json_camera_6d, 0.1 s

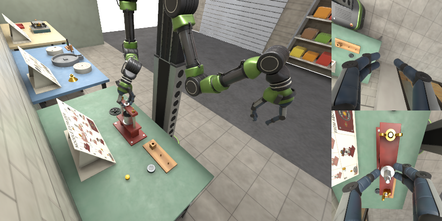R -240 -42 944, -8 75 65, 63 -46 62, 28, tips 0 -23 146, 12 23 147, -12 22 146. L 386 33 617, -9 75 65, 84 41 -36, 30, tips 0 24 146, 12 -23 147, -12 -23 147. Base. Camera 856, 9 -75 -65
{"right": {"position": [-0.240, -0.042, 0.944], "rotation": [-0.768, -0.466, 0.439, 0.635, -0.464, 0.618], "gripper": 0.028, "thumb": [0.000, -0.023, 0.146], "index": [0.012, 0.023, 0.147], "middle": [-0.012, 0.022, 0.146]}, "left": {"position": [0.386, 0.033, 0.617], "rotation": [0.541, -0.513, 0.666, 0.837, 0.409, -0.365], "gripper": 0.030, "thumb": [0.000, 0.024, 0.146], "index": [0.012, -0.023, 0.147], "middle": [-0.012, -0.023, 0.147]}, "base": [0.000, 0.000, 0.000]}

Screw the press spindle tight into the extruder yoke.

{"right": {"position": [-0.240, -0.041, 0.944], "rotation": [-0.768, -0.466, 0.439, 0.635, -0.464, 0.618], "gripper": 0.011, "thumb": [0.000, -0.015, 0.143], "index": [0.012, 0.016, 0.145], "middle": [-0.012, 0.016, 0.145]}, "left": {"position": [0.386, 0.033, 0.617], "rotation": [0.541, -0.513, 0.666, 0.837, 0.409, -0.365], "gripper": 0.030, "thumb": [0.000, 0.025, 0.146], "index": [0.012, -0.023, 0.146], "middle": [-0.012, -0.023, 0.146]}, "base": [0.000, 0.000, 0.000]}
